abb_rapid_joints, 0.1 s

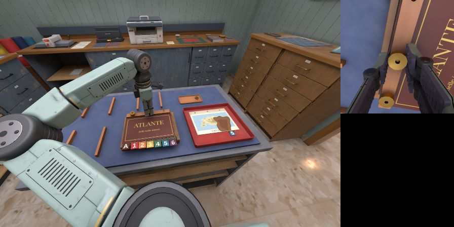R joints -60 103 75 109 73 100 25, 673 31 950, 0 0 -100, -97 -23 0, 24. Torso joints 618. Base. Camera 236 -13 1350, 70 -11 -71, -16 -99 0
MoveAbsJ [-60.5,103.0,75.1,109.0,72.7,99.6,25.2], vmax, fine, tool0;
g_MoveTo 24.1;
Set_torso [618.0];
Set_base [0.0,0.0,0.0];

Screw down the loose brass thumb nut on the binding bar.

MoveAbsJ [-60.3,102.8,75.0,108.8,72.9,99.8,54.9], vmax, fine, tool0;
g_MoveTo 15.2;
Set_base [0.1,0.0,0.0];
